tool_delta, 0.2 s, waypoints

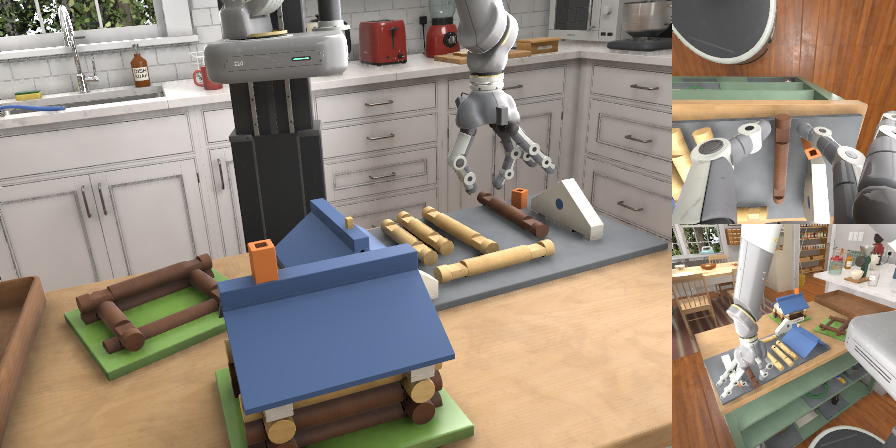R 267 348 1072, 1 100 1, 96 -1 27, 34, tips 0 -30 176, 30 123 158, 0 28 178, -30 125 157. Base. Camera 410, -3 36 93, 100 7 0

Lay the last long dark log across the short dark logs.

R500500516500500500499t500500500i500501499m500500500r500500500 B500500500
